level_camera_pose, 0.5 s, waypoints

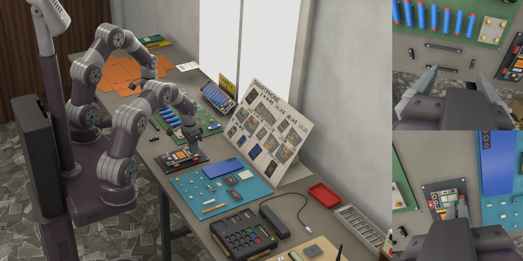R -5 1304 1706, 12 99 6, 47 0 -88, 9. L -199 1220 1923, 0 100 0, 46 0 -89, 94. Base. Camera 1354, 0 58 82, 100 0 0
R499826676512599506547500412009 L450805731500600500546500411094 B500500500

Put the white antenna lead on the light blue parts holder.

R499827677512599506547500412010
